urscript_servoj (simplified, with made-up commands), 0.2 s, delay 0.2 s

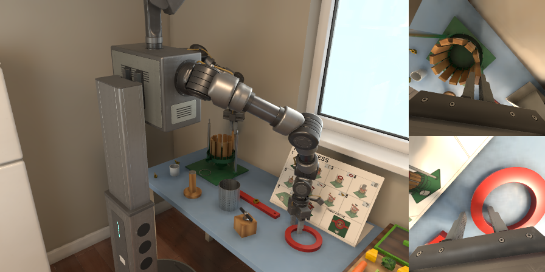R joints 58 51 -121 72 -31 -4 -35, 395 -499 774, 0 0 -100, -50 -87 0, 49. L joints 91 -3 -124 67 -58 14 12, 572 46 999, -1 0 -100, 47 -88 0, 11. Torso joints 925. Base. Camera -642 -1034 1667, 62 67 -40, 74 -68 1
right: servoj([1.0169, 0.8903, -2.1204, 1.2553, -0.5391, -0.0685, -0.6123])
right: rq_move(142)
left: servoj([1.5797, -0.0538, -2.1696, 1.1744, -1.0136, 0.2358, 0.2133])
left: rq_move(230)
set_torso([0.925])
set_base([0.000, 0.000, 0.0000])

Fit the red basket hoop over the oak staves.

right: servoj([1.0162, 0.8904, -2.1202, 1.2547, -0.5375, -0.0686, -0.6127])
left: servoj([1.5051, -0.0777, -2.2005, 1.0924, -0.9765, 0.2156, 0.1799])
left: rq_move(254)
